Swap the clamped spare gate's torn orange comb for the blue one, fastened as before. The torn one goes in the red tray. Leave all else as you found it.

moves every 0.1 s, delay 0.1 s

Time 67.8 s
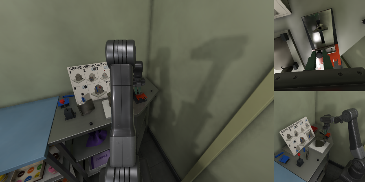C537 R502635424500600500597500524017e487531344

R500499499500473500500
R500499499500458500500
R500499499501447500500
R499499499501442500500
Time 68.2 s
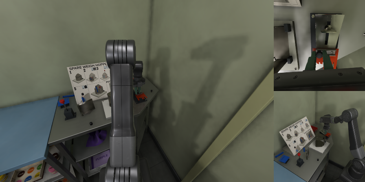C537 R502635424500600500582500558017e488531344

R499499499500441500500
R500499499500440500500
R500499499501440500500
R500499499501440500500
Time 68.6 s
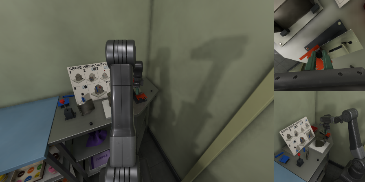C537 R502635424500600500507500600017e487531344

R500499499501440500500
R500499499500441500500
R499499500501441500500
R499499500501440500500
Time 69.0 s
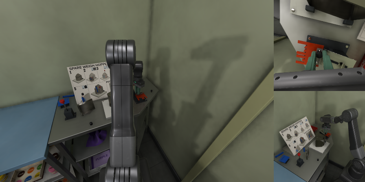C536 R503632425500600500426500567017e489528345

R499499500501440500500
R500499500501440500500
R500499500501440500500
R499499500501441500500
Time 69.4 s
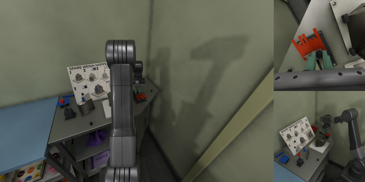C537 R502634424500600500401500484017e487531344

R499499500501441500500
R499499500501440500500
R499499500501440500500
R499499499501440500500
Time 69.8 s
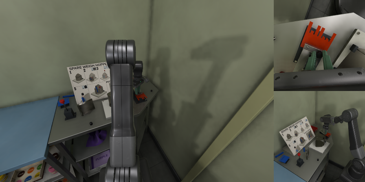C537 R502634424500600500451500413017e487531344

R499498499501440500500
R499498499501441500500
R499498499501441500500
R499498499500440500500
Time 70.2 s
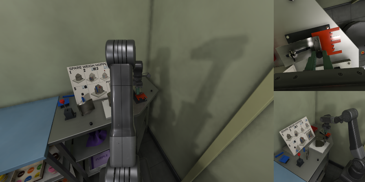C536 R503632425500600500538500407017e488528345

R499498499500442500510
R499498499501453501500
R499498499501466501500
R500499499500482500500
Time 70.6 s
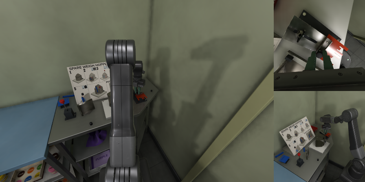C536 R503631425500600500593500464026e488528345

hold
hold
hold
hold
hold
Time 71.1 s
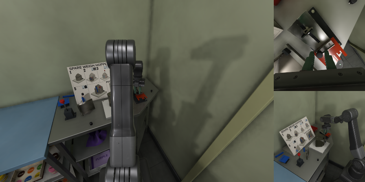C536 R503631425500600500598500480027e489528345

R500499499500511500500
R500499499500524500500
R500499499500537500500
R499500499500547500500
